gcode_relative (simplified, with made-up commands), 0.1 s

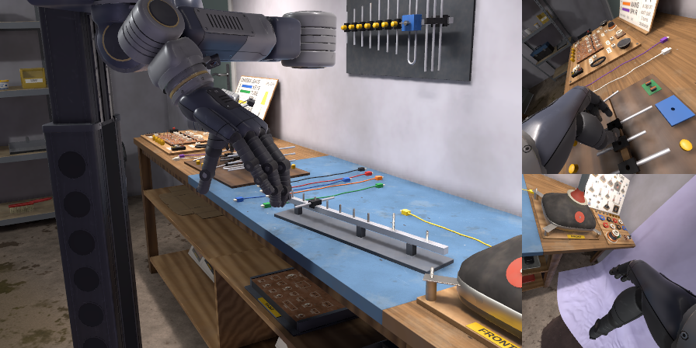R 291 -459 264, 0 0 -100, 94 -34 0, 96, tips 15 -12 123, 21 106 124, 4 106 125, -13 107 122, -28 104 102. L 75 846 61, 13 13 -98, 55 -83 -4, 13, tips 15 -27 124, 16 -67 126, 6 -43 74, -10 -40 66, -22 -39 59. Base. Camera 379 -1115 452, -9 97 -24, 100 8 -4

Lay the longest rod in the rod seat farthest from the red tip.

T2 G91 G1 X-2.6 Y0.6 Z-4.4 A0.0 B0.0 C0.2 S13.5
